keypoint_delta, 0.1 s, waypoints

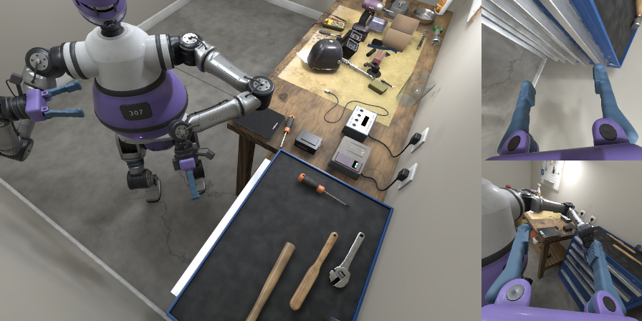R -456 569 556, 93 7 36, 36 1 -93, 100. L -130 821 390, 19 76 -62, 23 -65 -73, 100. Camera 1816, 3 85 53, 100 -4 0

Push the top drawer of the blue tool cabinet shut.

done
